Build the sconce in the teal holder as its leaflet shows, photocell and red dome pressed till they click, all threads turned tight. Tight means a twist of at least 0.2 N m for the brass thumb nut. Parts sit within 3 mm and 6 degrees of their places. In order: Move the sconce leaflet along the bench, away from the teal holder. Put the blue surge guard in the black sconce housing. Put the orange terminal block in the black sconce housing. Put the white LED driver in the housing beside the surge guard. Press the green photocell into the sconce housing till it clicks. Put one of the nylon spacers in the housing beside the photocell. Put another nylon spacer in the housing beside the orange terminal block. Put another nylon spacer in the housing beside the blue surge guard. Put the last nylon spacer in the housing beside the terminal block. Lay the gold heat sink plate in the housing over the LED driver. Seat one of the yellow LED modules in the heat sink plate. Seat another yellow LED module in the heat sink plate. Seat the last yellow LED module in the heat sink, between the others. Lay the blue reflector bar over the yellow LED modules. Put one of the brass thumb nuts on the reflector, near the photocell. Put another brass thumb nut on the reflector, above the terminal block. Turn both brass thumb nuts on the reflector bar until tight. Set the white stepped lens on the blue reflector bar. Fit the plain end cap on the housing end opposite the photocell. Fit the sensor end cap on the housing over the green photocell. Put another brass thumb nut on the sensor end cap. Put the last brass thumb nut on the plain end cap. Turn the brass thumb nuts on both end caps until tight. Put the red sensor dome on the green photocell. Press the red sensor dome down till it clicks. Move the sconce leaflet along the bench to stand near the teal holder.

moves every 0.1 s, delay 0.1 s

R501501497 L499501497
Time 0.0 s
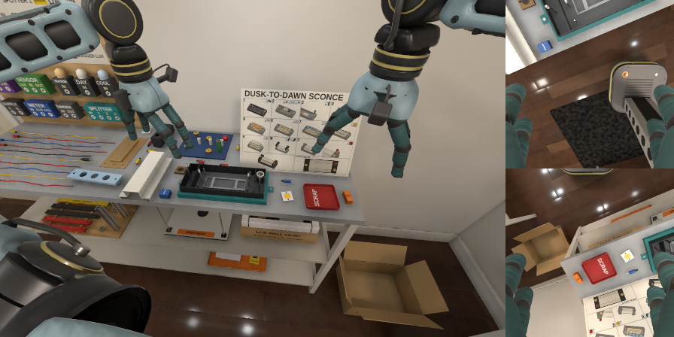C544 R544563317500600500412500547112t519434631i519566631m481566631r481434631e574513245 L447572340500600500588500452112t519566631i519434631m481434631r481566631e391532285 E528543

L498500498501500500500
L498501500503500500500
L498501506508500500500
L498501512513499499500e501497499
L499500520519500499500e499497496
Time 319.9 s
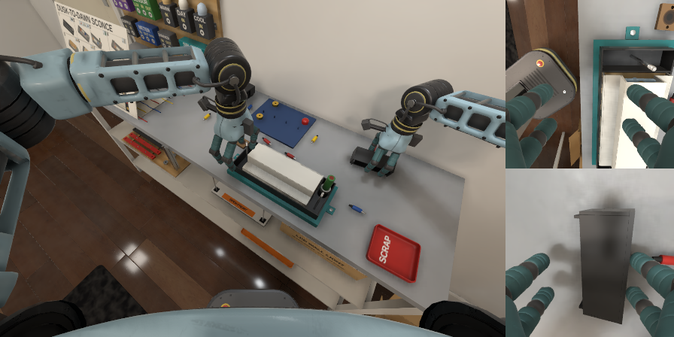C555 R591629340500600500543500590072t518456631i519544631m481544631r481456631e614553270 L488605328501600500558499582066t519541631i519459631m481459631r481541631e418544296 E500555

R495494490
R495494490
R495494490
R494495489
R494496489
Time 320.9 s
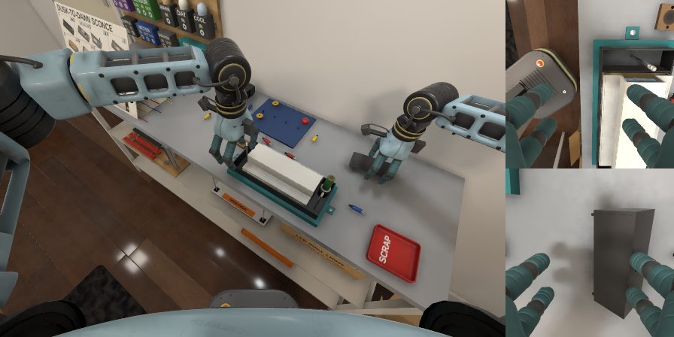C555 R587626332501600500543500590072t518456631i519544631m481544631r481456631e617552264 L488605328501600500558499582066t519541631i519459631m481459631r481541631e418544296 E500555

R495500489
R494501489
R494502489
R495501490
R496495493
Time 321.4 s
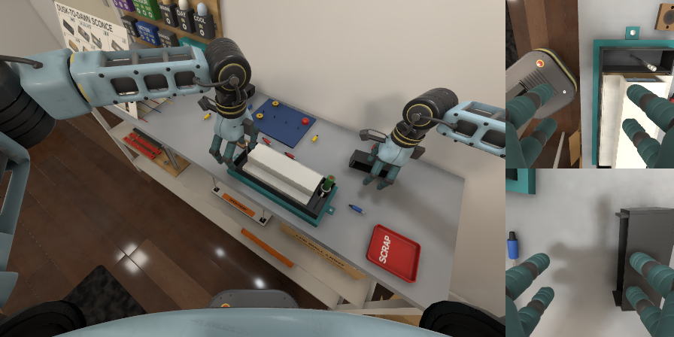C555 R585626328500600500543500590072t518456631i519544631m481544631r481456631e618553261 L488605328501600500558499582066t519541631i519459631m481459631r481541631e418544296 E500555

R498489498
R500483507
R501481515
R502482523
R502485528
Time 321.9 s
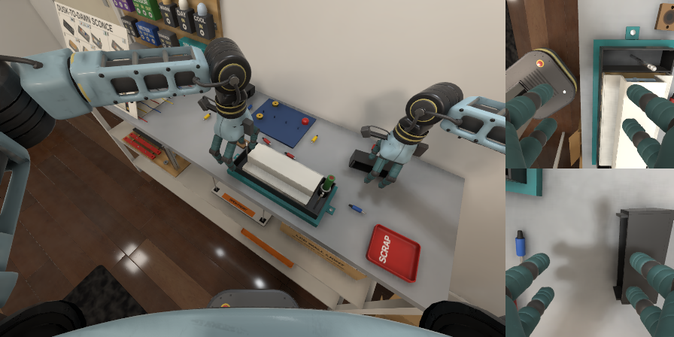C555 R585622329500600500543500590072t518456631i519544631m481544631r481456631e618552262 L488605328501600500558499582066t519541631i519459631m481459631r481541631e418544296 E500555

R502487528
R502490525
R501493516
hold
hold
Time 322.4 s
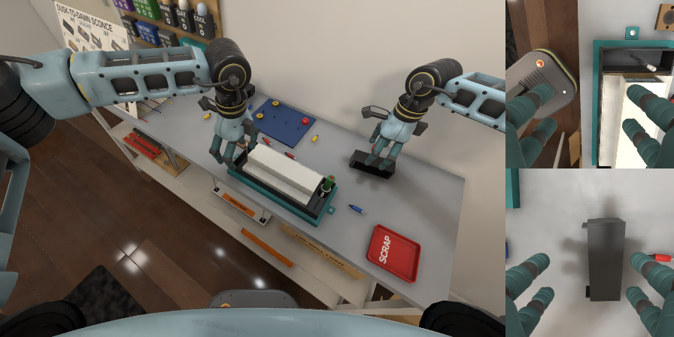C555 R586617340500600499543501590072t518456631i519544631m481544631r481456631e614550269 L488605328501600500558499582066t519541631i519459631m481459631r481541631e418544296 E500555

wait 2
L499499499
hold
R499498499e499501501 Le500504500
Re499505501 L499499499e500507499
Re499509500 Le500510499
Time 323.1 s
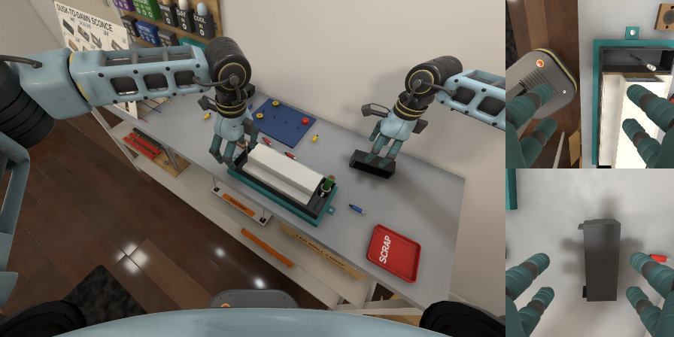C555 R586616340500600500543500590072t518456631i519544631m481544631r481456631e614550269 L488604328501600500558499582066t519541631i519459631m481459631r481541631e418543296 E500555

Re499513500 Le501511499
Re499515500 L499498499e501512499
Re499516500 Le501513499
Re499516501 Le502514499
Re499516501 Le502514499
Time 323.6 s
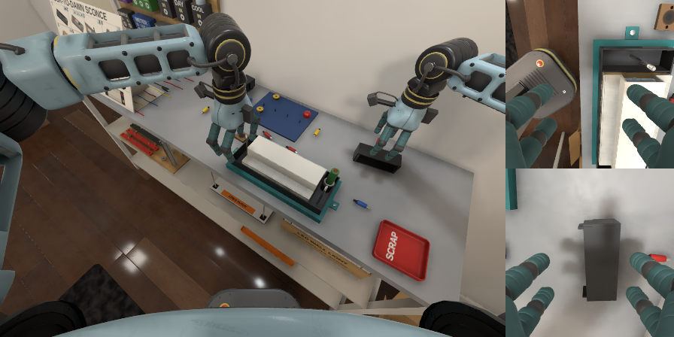C555 R586608340500600500543500590072t518456631i519544631m481544631r481456631e614546269 L488595328501600500558499582066t519541631i519459631m481459631r481541631e418540296 E500555

Re498516501 Le503513499
Re498516501 Le503514498
Re498518502 Le503515498
Re497518502 Le503515498
Re497519502 L499500499e504516498
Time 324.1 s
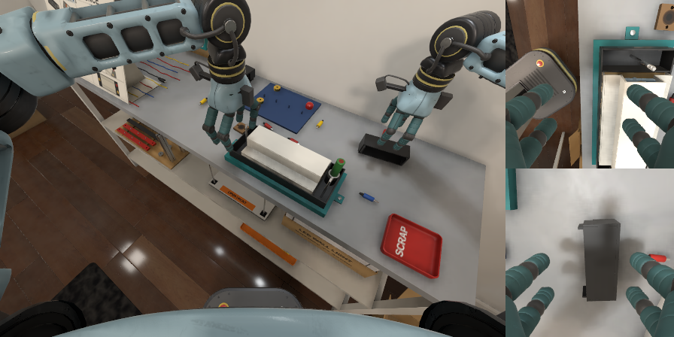C555 R586598340500600500543500590072t518456631i519544631m481544631r481456631e614543269 L488585328501600500558499582066t519541631i519459631m481459631r481541631e418535295 E500555

Re497519502 Le504517498
R499500499e497516503 Le504515498
Re497512503
L499500499
Re498505502 Le502505500
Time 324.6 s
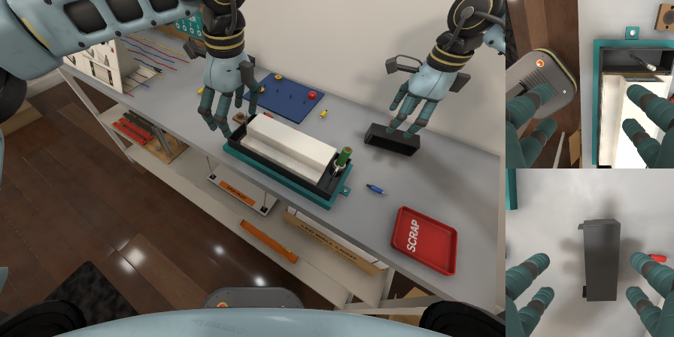C555 R586588340500600500543500590072t518456631i519544631m481544631r481456631e613541269 L488575328501600500558499582066t519541631i519459631m481459631r481541631e419531294 E500555

hold
hold
hold
hold
R504506501494500503500t500501500i500497500m500497500r500503500
R509513503489499505500t500505500i500491500m500491500r500509500
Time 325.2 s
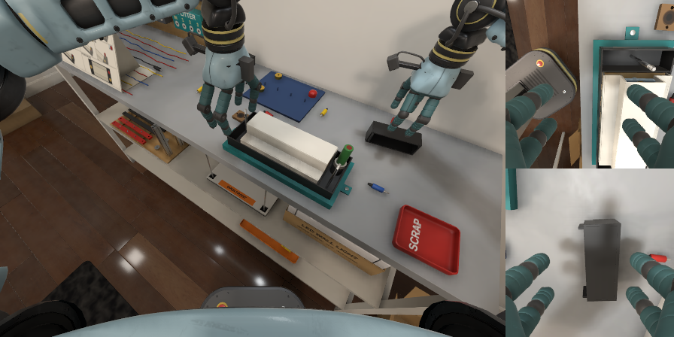C555 R586587340500600500543500590072t518456631i519544631m481544631r481456631e613541269 L488574328501600500558499582066t519541631i519459631m481459631r481541631e420531294 E500555

R513518505484499507500t500502500i500497500m500496500r500503500
R513521505484499508500t500507500i500491500m500490500r500510500
R511524504485499507500t500500499i500502500m500502500r500498500
R509527503488499505500t500499500
R505527501493499503500
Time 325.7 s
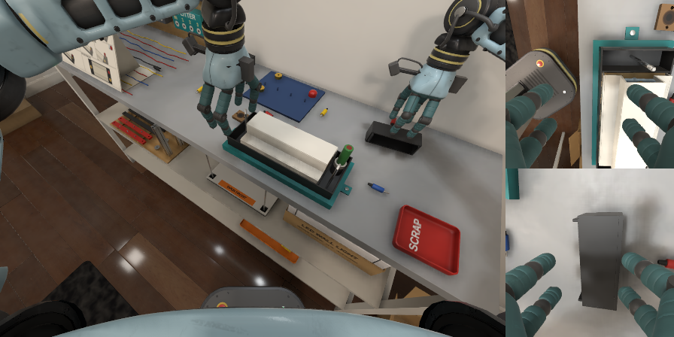C555 R591594342490597480541523588059t518462631i519537631m481536631r481464631e607543277 L488574328501600500558499582066t519541631i519459631m481459631r481541631e420531294 E500555

R502524500
R500515499
hold
hold
hold
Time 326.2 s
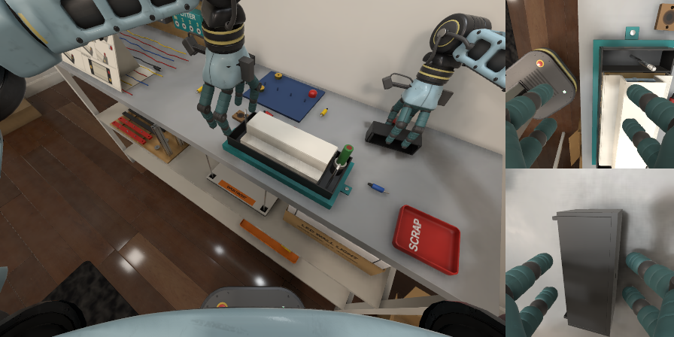C555 R592603342488596473539529587066t518459631i519541631m481540631r481460631e604547280 L488574328501600500558499582066t519541631i519459631m481459631r481541631e420531294 E500555

Rt500506500i500494500m500494500r500506500
R499500499t500512500i500488500m500488500r500512500
Rt500511500m500488500r500512500
Rt500501500i500498500m500498500r500502500
Rt500504499i500493499m500493499r500507499
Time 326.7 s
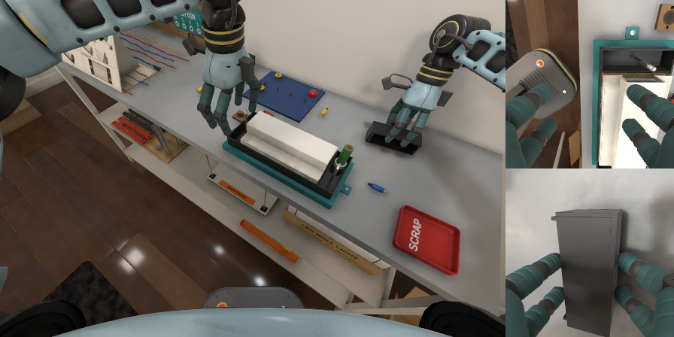C555 R592603343488596473539529587048t518468632i519532631m481532631r481469631e604547280 L488574328501600500558499582066t519541631i519459631m481459631r481541631e420531294 E500555

Rt500509498i500487497m500487497r500513497
Rt500511497i500484496m500484496r500516496
Rt500509498
Rt500509499i500486497m500486497r500513497
Rt500506500
R500498499503499499500t500503501i500498501m500497501r500502501
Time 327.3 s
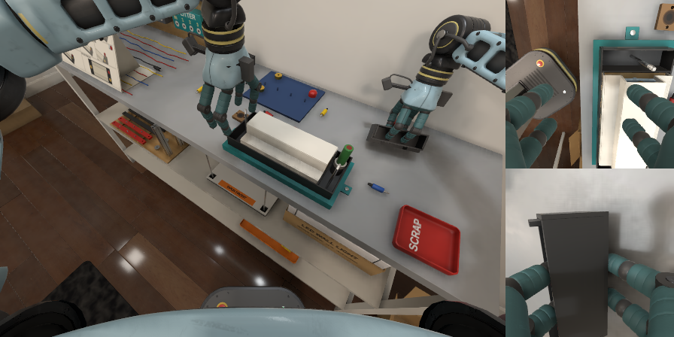C555 R592603342488596473539529587023t518479629i519518628m481518628r481483628e604547280 L488574328501600500558499582066t519541631i519459631m481459631r481541631e420531294 E500555

R502498499509496498500r500499502
R504498499515494497500i500502502m500502502r500498502
R505498498518493496500
R505498498519493496500i500501501m500501501r500498501
R504498497518493496500t500499501
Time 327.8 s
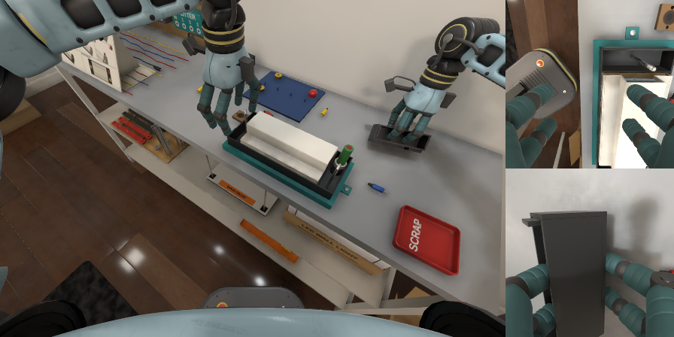C555 R594603343492599486535515592020t518482630i519518630m481517630r481484630e610547274 L488574328501600500558500582066t519541631i519459631m481459631r481541631e420531294 E500555

R504498497518492496500i500501500r500498501
R504498497518492496500m500501500
R504499497519492496500i500501500
R504500497519493496500m500501500r500499500
R505502497518493496500t500495500i500505500m500506500r500494500
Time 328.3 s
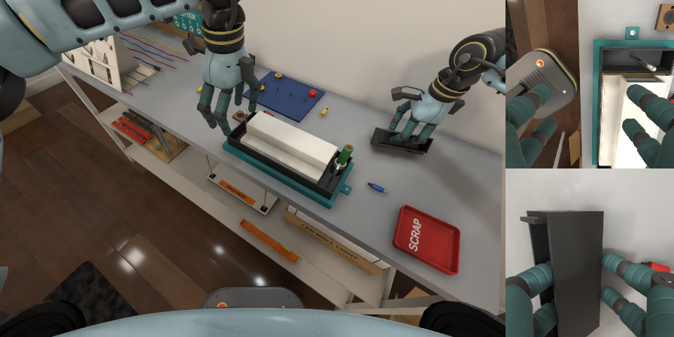C555 R596603343499599513524487596023t518481631i519519631m481519631r481482631e618548262 L488574328501600500558500582066t519541631i519459631m481459631r481541631e420531294 E500555

R505504497518492496500t500493500i500507500m500507500r500493500
R504504497514493497500
hold
R500500498r500498500
R499500499501500500500
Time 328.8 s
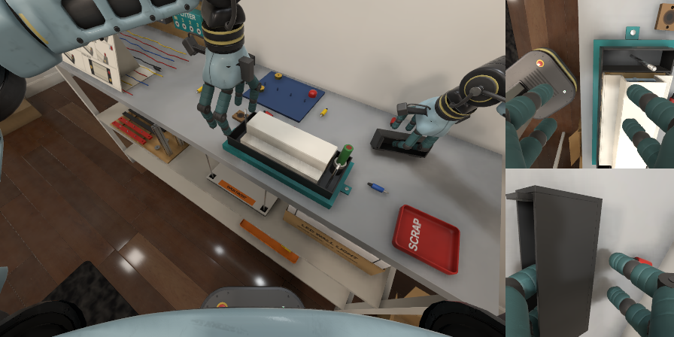C555 R598604343501593536514464592035t518475631i519526631m481525631r481475631e623551251 L488574329501600500558499582066t519541631i519459631m481459631r481541631e420531294 E500555

hold
hold
R498498497500501500500t500496501i500503501m500503501r500496501
R498497495499502499500t500482500i500514500m500515500r500482500
R497496494498502499500t500470499i500522500m500522500r500471499
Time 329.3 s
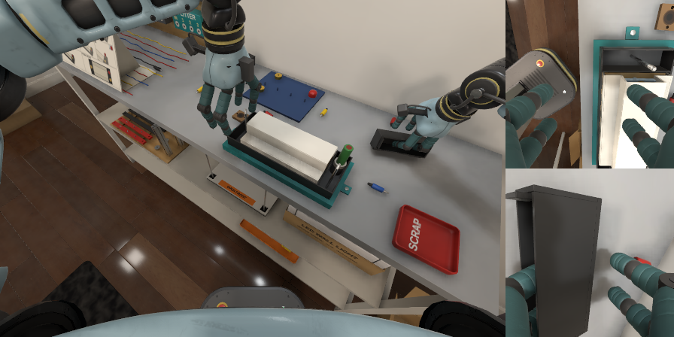C555 R598604343501593537514464592036t518475631i519527631m481526631r481474631e623551250 L488574329501600500558499582066t519541631i519459631m481459631r481541631e420531294 E500555

R497497492498503499500t500469498i500518500r500470498
R496499492498503499500t500473497r500474497
R497502491497503499500t500478496r500482497
R497501493498502499500t500491498
R496498492498503499500t500508502i500496500m500496501r500508502
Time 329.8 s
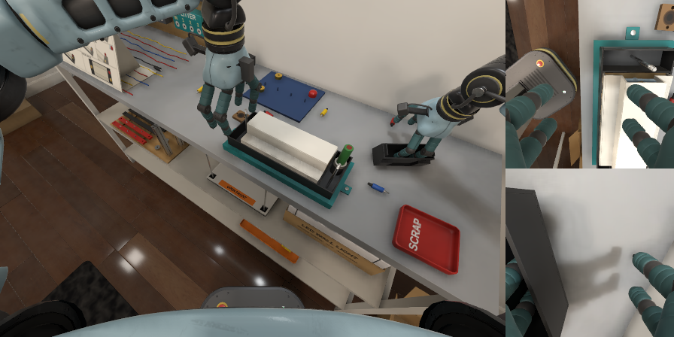C555 R597603340504594534518466592091t519440629i519547631m481547631r481442629e623551249 L488574329501600500558499582066t519541631i519459631m481459631r481541631e420531294 E500555

R495497492498503499500t500517503i500489500m500489500r500521503
R495497492498503499500t500519503i500483500m500483500r500527503
R496498493498503499500t500514502r500521501
R497498493498503499500t500499500i500510500m500510500r500496500
R497498492498503500500r500489499
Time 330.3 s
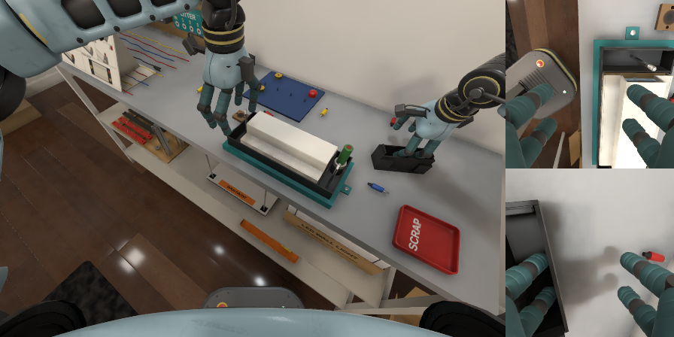C555 R596602337506595531521468593060t519457632i519534631m481534631r481462632e623551249 L488574329501600500558499582066t519541631i519459631m481459631r481541631e420531294 E500555

R496496492498503500500r500486498
R497489494i500506499
R498481497499501500500r500496499
R499477499495500501500r500500501
R499477501491500502500r500502501
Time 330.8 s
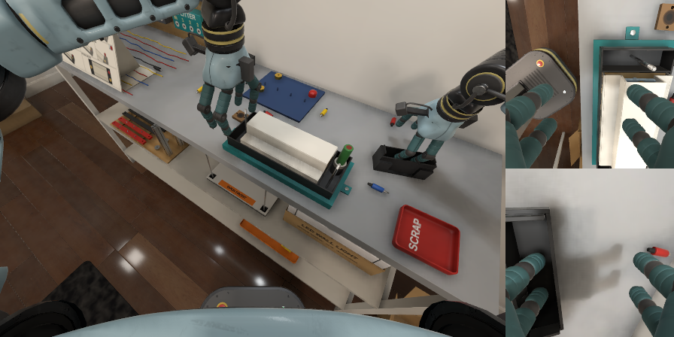C555 R595600334507596529524471592080t519452631i519548631m481548631r481450630e623550249 L488574329501600500558499582066t519541631i519459631m481459631r481541631e420531294 E500555

R498483502486500503500
R498489502482500504500
R497495502480500505500
R498498502479500505500
R498499502479500505500
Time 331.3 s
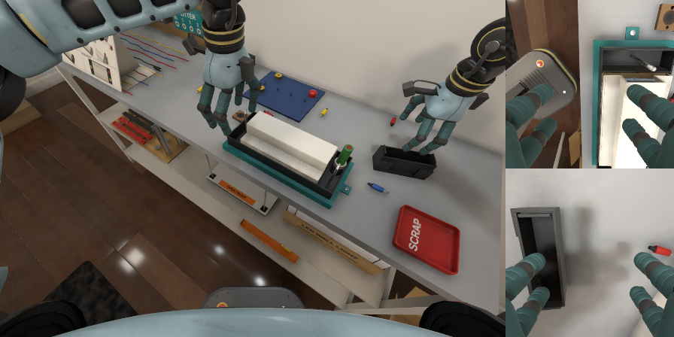C555 R595593335502600509525491596080t519452631i519548631m481548631r481451631e620547258 L488574329501600500558499582066t519541631i519459631m481459631r481541631e420531294 E500555

R498500502479500505500
R498500503480500505500
R497501502481500505500
R498501501487500503500
R498500500493500501500
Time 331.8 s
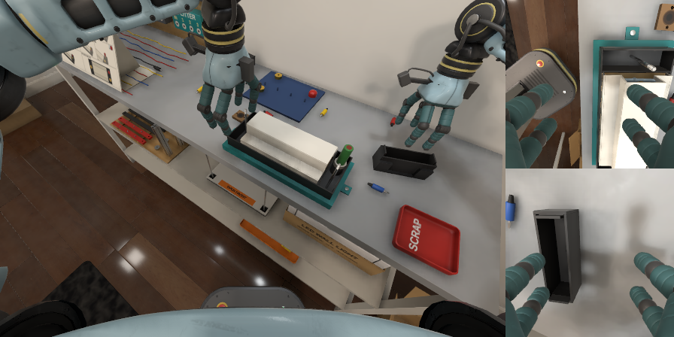C555 R594593335494597478525523594080t519452631i519548631m481548631r481451631e611546272 L488574328501600500558499582066t519541631i519459631m481459631r481541631e420531294 E500555

hold
hold
hold
hold
R499497499e499496500 L499498499
R499492499e499489501 L499493499e501494501
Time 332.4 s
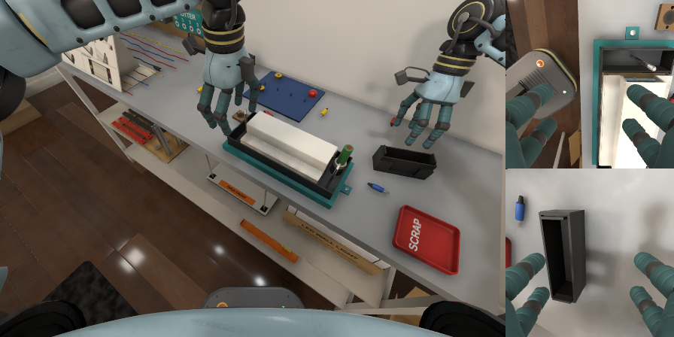C555 R594594335493596472524529592080t519452631i519548631m481548631r481451631e609546275 L488574328501600500558499582066t519541631i519459631m481459631r481541631e420531294 E500555

R499484499e499482501 L499485499e501486501
R499476499e498475502 L499476499e501478500
R499469499e498473502 L499469499e502473500
R499466499e498472502 L499467499e502471500
R499467499e499472502 L499468499e502471500
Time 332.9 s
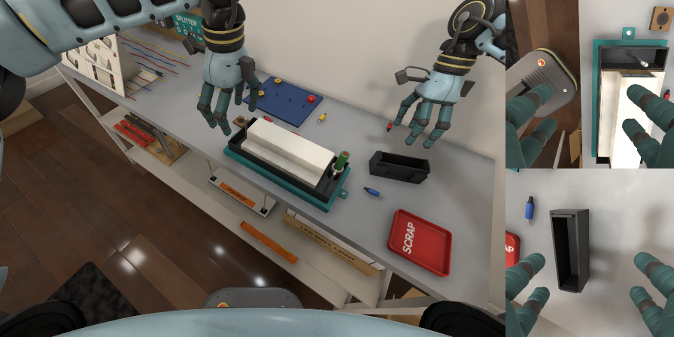C555 R594593336493596472524529593080t519452631i519548631m481548631r481451631e609544275 L488574328501600500558499582066t519541631i519459631m481459631r481541631e420531294 E500555

R499469499e499471502 L499469499e501472500
R499470499e499471501 L499470499e501472500
R499471499e499472501 L499471499e501473500
R499473498e499474501 L499474498e501474500
R499475498e499476501 L499476498e501476501
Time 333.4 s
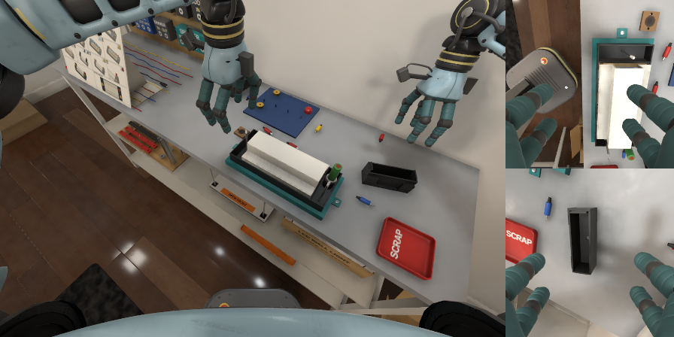C555 R594592336493596472524529593080t519452631i519548631m481548631r481451631e609544275 L488572328501600500558499582066t519541631i519459631m481459631r481541631e420531293 E500555

R499476499e499475502 L499477499e500476501
R499479499e499475502 L499479499e500476501
R499485499e499482502 L499486499e500483501
hold
hold
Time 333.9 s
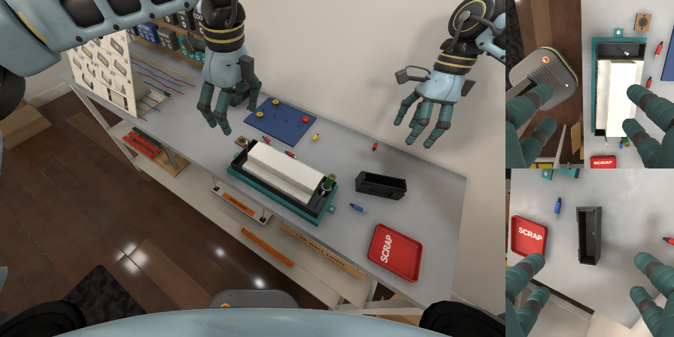C555 R594593335493596472524529593080t519452631i519548631m481548631r481451631e609545275 L488574328501600500558499582066t519541631i519459631m481459631r481541631e420531294 E500555

hold
R499500498501518500500t500505500i500495500m500496500r500505500
R499502496501535499500
R500505495501548500500t500505500i500495500m500496500
R501506494499552500500t500501500i500498500m500499500r500501500
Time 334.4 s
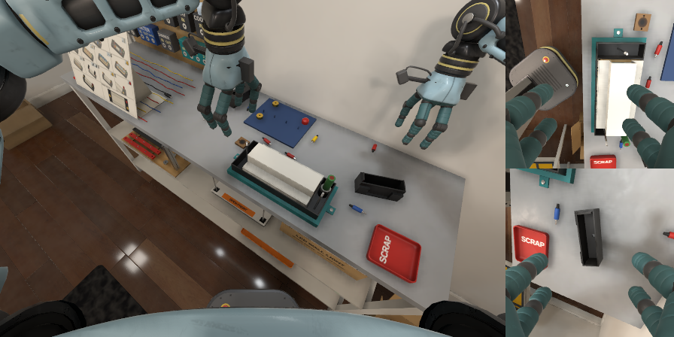C555 R594594335489596474539528587074t519456631i519545631m481546631r481454631e610545273 L488575328501600500558499582066t519541631i519459631m481459631r481541631e420531293 E500555

R501508493497553502500t500505500i500492500m500493500r500507500
R500509493495553503500t500501500i500499500m500497500r500502500
R500511492494552504500t500504500i500494500m500494500r500506500e513504478 L498499499
R501512491492552505500t500499500i500502500m500501500r500499500
R501512491490552507500
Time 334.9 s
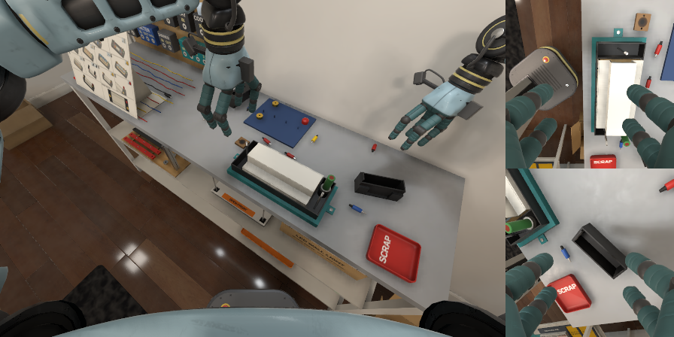C555 R594598333471594485588533534064t519460631i519540631m481541631r481459631e616548265 L488575328501600500558499582066t519541631i519459631m481459631r481541631e420531294 E500555

R501514490488551508500t500498500
R500515490486550510500
R500516490484549511500
R500516489482549512500
R500517489481548513500
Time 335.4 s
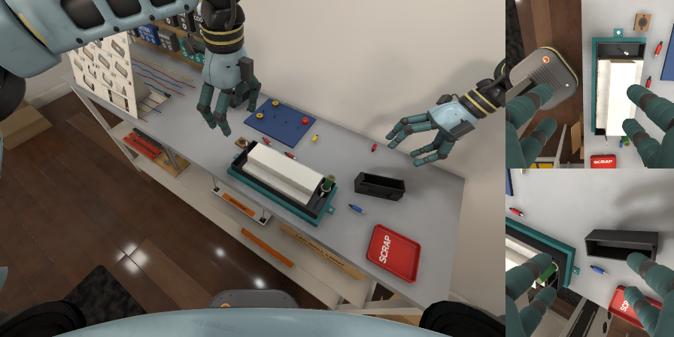C555 R594605330453588498581542459067t519458631i519542631m481542631r481458631e621552254 L488574328501600500558499582066t519541631i519459631m481459631r481541631e419531294 E500555

R501518489479546514500
R501519488478545515500
R501519488476544517500
R500519488475543518500
R500520488474541519500
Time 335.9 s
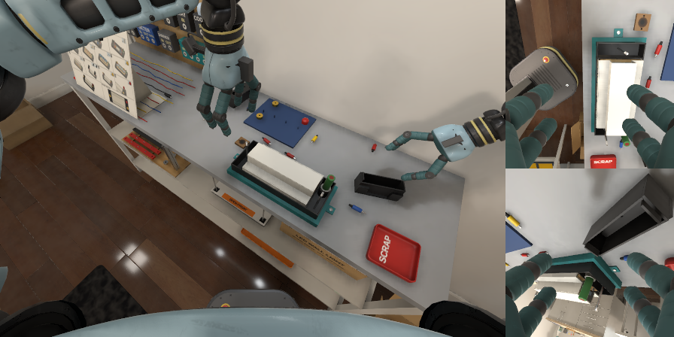C555 R594612326438578510525531408067t519458631i519542631m481542631r481458631e624555245 L487574328501600500558499582066t519541631i519459631m481459631r481541631e419531294 E500555

R500520488474537518500
R500514491482526513500
hold
R499501497497504502500
hold
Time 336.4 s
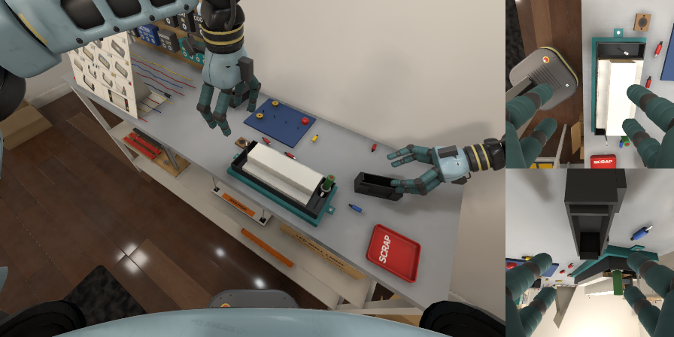C555 R594619323428567519475501403067t519458631i519542631m481542631r481458631e624556240 L487574329501600500558499582066t519541631i519459631m481459631r481541631e419531294 E500555

R499499499
hold
R498505500
R495516500
R493527500
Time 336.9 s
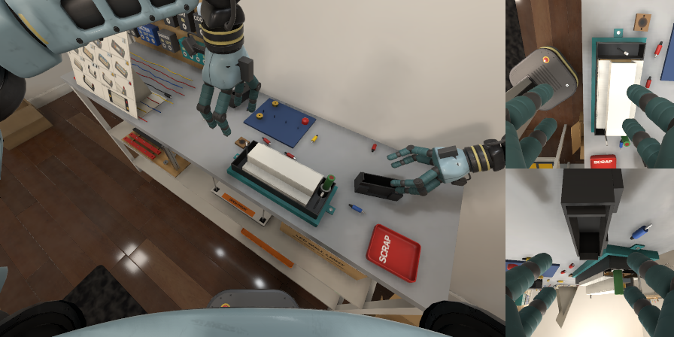C555 R594620322428567519474500403067t519458631i519542631m481542631r481458631e625556240 L487574329501600500558499582066t519541631i519459631m481459631r481541631e419531294 E500555

R492532501501500500500
R492532501
R493528501
R495521500e498501514
R496511500e498499510
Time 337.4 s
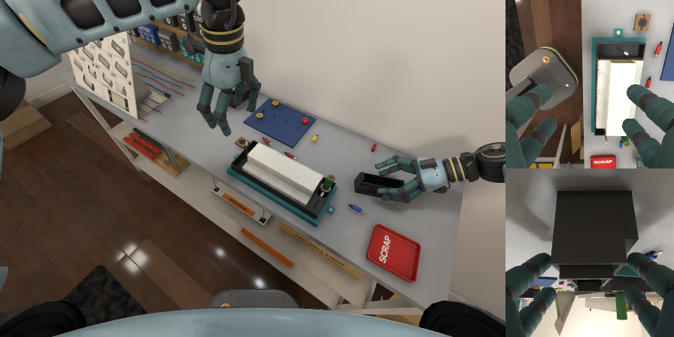C555 R591632323428566519475500403067t519458631i519542631m481542631r481458631e623559246 L487574329501600500558499582066t519541631i519459631m481459631r481541631e419531294 E500555

Re499498506
R499500499
hold
hold
Rt500506500i500494500m500495500r500506500
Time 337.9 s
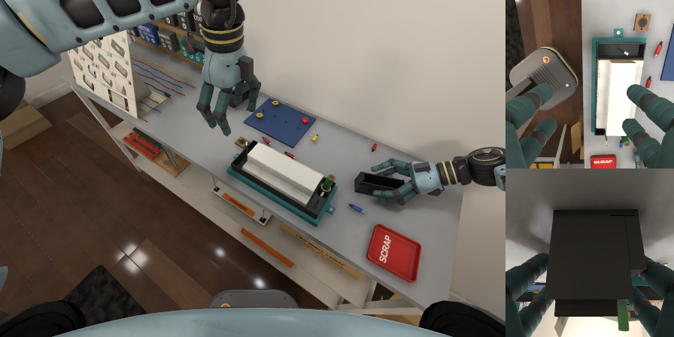C555 R591635323428567519475500403067t519458631i519542631m481542631r481458631e623558248 L487574329501600500558499582066t519541631i519459631m481459631r481541631e419531294 E500555

Rt500512500i500488500m500488500r500512500
Rt500512500i500488500r500512500
Rt500512500i500488500m500488500r500512500
Rt500511500i500488500m500488500r500512500
Rt500502499i500497499m500496499r500503499
